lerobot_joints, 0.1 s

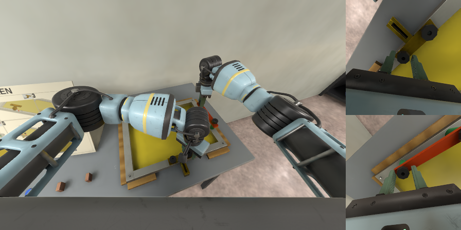R joints 97 12 -66 47 -114 96 123, 648 -158 88, 0 0 -100, -100 3 0, 39. L joints 104 2 -99 99 -98 82 -124, 369 -68 50, 0 0 -100, 66 75 0, 39. Torso joints 456. Base. Head 0 48. Camera 162 0 520, 67 0 -74, 0 -100 0
{"right_j1.pos": 96.8, "right_j2.pos": 11.9, "right_j3.pos": -65.7, "right_j4.pos": 47.1, "right_j5.pos": -114.2, "right_j6.pos": 96.0, "right_j7.pos": 122.9, "right_grip.pos": 35, "left_j1.pos": 104.4, "left_j2.pos": 2.5, "left_j3.pos": -98.7, "left_j4.pos": 98.9, "left_j5.pos": -97.5, "left_j6.pos": 82.2, "left_j7.pos": -124.0, "left_grip.pos": 35, "t1.pos": 455.7, "forward.pos": 0.0, "left.pos": 0.0, "turn_left.pos": 0.0, "pan.pos": 0.1, "tilt.pos": 48.0}

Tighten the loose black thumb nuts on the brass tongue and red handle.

{"right_j1.pos": 97.8, "right_j2.pos": 12.2, "right_j3.pos": -68.2, "right_j4.pos": 47.1, "right_j5.pos": -111.9, "right_j6.pos": 95.1, "right_j7.pos": 94.8, "right_grip.pos": 35, "left_j1.pos": 103.2, "left_j2.pos": 2.6, "left_j3.pos": -97.5, "left_j4.pos": 98.8, "left_j5.pos": -98.5, "left_j6.pos": 83.6, "left_j7.pos": -95.7, "left_grip.pos": 35, "t1.pos": 455.7, "forward.pos": 0.1, "left.pos": 0.0, "turn_left.pos": 0.0, "pan.pos": 0.2, "tilt.pos": 48.1}
